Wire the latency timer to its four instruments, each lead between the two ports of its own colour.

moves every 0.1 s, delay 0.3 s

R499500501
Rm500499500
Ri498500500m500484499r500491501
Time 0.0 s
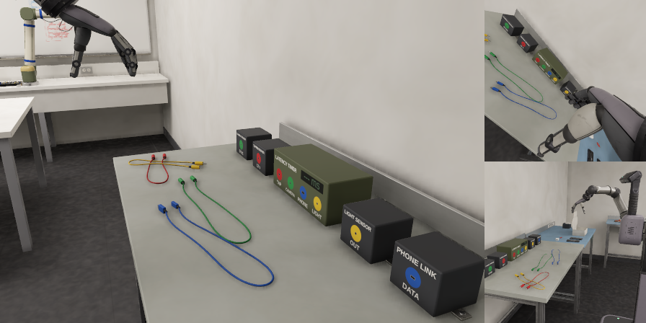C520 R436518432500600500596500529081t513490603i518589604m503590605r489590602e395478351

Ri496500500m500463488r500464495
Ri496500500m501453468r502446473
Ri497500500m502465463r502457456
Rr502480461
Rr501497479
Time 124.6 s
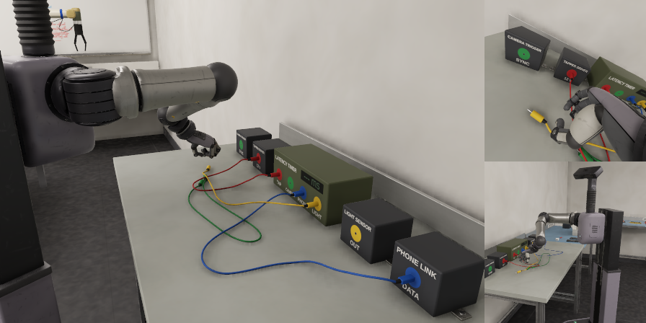C520 R470600551500593536600501497010t514524591i515556591m505537562r492534555e485530480

R499524509
R499520506
R499517503
R500514502
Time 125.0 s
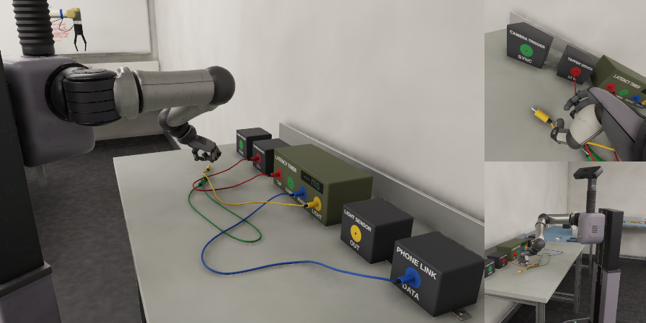C520 R470607554501593536600500498010t514524591i515556591m505537562r492534555e483534483

R499514501
R499512500t500504500i500496500
R499508500t500505500i500495500
hold
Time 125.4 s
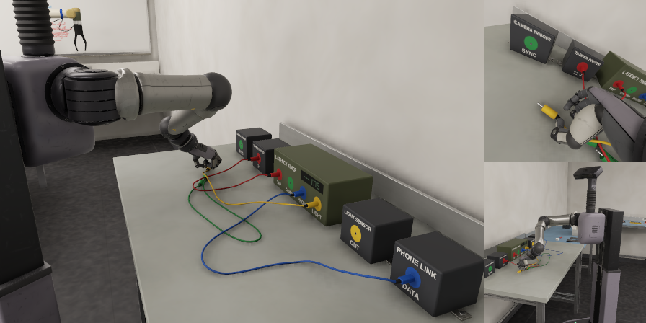C520 R470613555501593536600499498010t514524591i515556591m505537562r492534555e481537484

Ri500495500
Ri500495500
Rt500501500
Rt500502500i501495500
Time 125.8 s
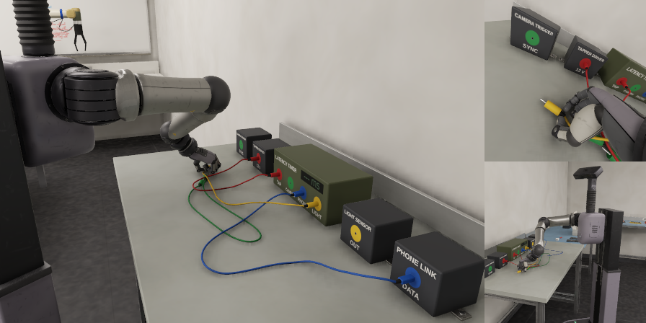C520 R470615556501593536600499498004t514528591i515551591m505537562r492534555e481538485

Rt500504500i501495500
Rt500504500i500500499
Rt500502498i500497498
Rt501506496i501493496m500500498r500500498
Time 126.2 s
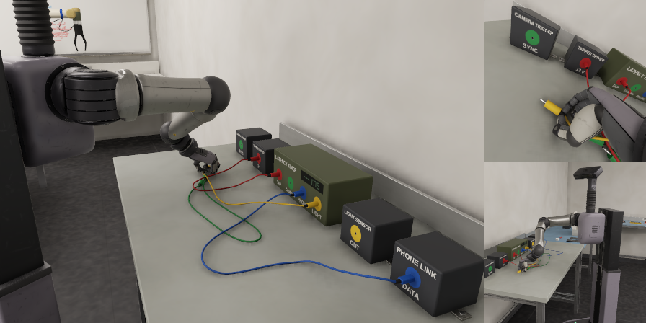C520 R470615555501593536600499498000t514529591i516546592m506537562r492534555e481539485

Rt501510494i502489494m500500497
R499498499t502511495i502489494r500500497
R499492499m500500497
R500484499t502510495r500500498
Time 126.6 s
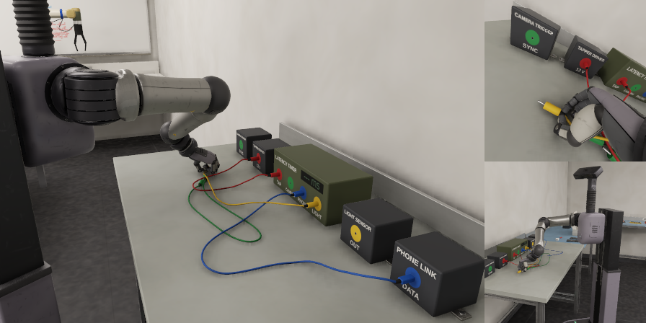C520 R470615555501593536600499498000t514531590i516545591m506537561r492534554e481539485

R500475498m500500497r500500498
R502468495r500500498e510484489
R506463486499502501500m500500497r500500498
R512460475499504503500
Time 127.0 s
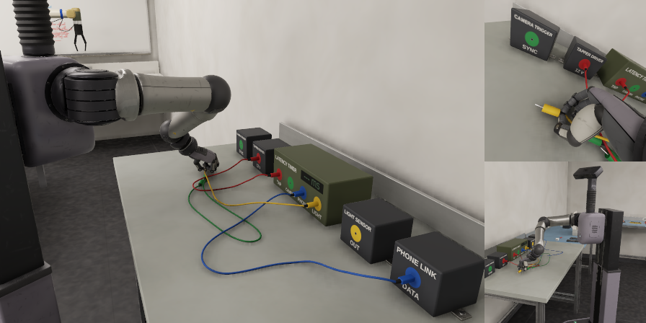C520 R470613555501593536600500498000t514531590i517544592m506537558r492534552e482536484

R519468459499509506500m500500498r500501498
R526479445498514508500
R530490436498517511500m500501498r500501498
R532495432498519512500
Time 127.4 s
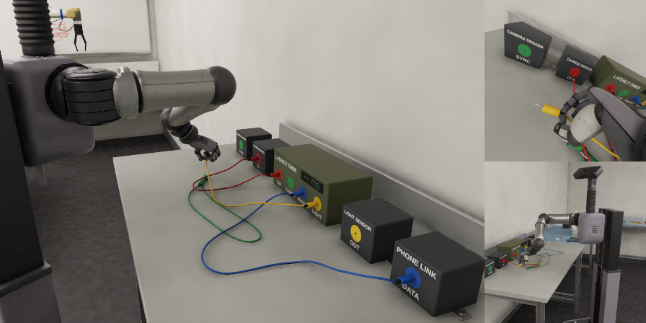C520 R473601550500594535600501495000t514531590i517544592m506537555r492534550e487529476

R533498430499519512500e520501429
R533498430500520512500
R533499430501520512500
R532498430502520513500
